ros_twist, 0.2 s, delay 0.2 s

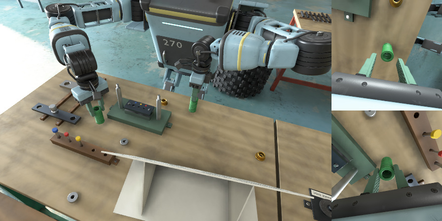R 534 -206 91, 0 0 -100, 93 -38 0, 33. L 301 124 98, 0 0 -100, -100 0 0, 50. Base. Camera 931 205 617, -67 -22 -71, -35 94 4

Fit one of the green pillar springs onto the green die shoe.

right_twist: {linear: {x: -0.087, y: 0.032, z: 0.235}, angular: {x: 0.00, y: 0.00, z: 0.00}}
right_gripper: {position: 0.024}
left_twist: {linear: {x: 0.000, y: 0.000, z: 0.000}, angular: {x: 0.00, y: 0.00, z: 0.00}}
left_gripper: {position: 0.050}
cmd_vel: {linear: {x: 0.000, y: 0.000}, angular: {z: 0.00}}
